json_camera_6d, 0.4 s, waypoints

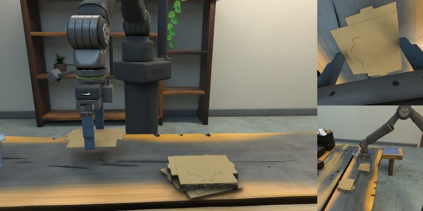R -148 65 557, -1 96 26, -6 -26 96, 106. Camera 268, 1 -96 -26
{"arm": {"position": [-0.148, 0.065, 0.557], "rotation": [-0.998, 0.007, -0.059, -0.058, -0.264, 0.963], "gripper": 0.106}}

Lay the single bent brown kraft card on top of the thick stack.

{"arm": {"position": [-0.011, 0.067, 0.500], "rotation": [-0.998, 0.006, -0.059, -0.058, -0.262, 0.963], "gripper": 0.104}}
